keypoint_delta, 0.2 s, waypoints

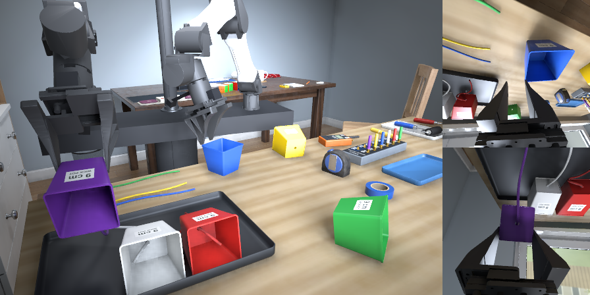R -218 180 424, 22 70 -68, 95 0 32, 65. L -49 245 764, 32 93 -19, 61 -5 79, 35. Camera 364, -1 34 94, 100 3 0

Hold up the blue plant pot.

R505572473497497500490498490 L478525543553458458547466464
